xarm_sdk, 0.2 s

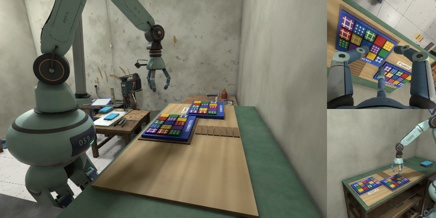R 310 278 201, 0 -1 -100, 1 100 -1, 66, tips 0 -41 147, 35 20 146, -36 21 147. Base. Camera 599 -594 366, -27 92 -29, 96 27 -5
arm.set_servo_cartesian([310.5, 278.4, 201.3, -179.6, -0.2, 179.2])
arm.set_gripper_position(392)
arm.move_thumb(0.0, -40.6, 146.8)
arm.move_index(35.0, 20.4, 146.3)
arm.move_middle(-35.7, 20.6, 146.8)
base.move(0.0, 0.0, 0.0)

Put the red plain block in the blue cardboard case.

arm.set_servo_cartesian([295.5, 278.2, 203.0, -179.5, -0.5, 179.2])
arm.set_gripper_position(395)
arm.move_index(35.4, 19.9, 146.3)
arm.move_middle(-35.8, 20.6, 146.7)
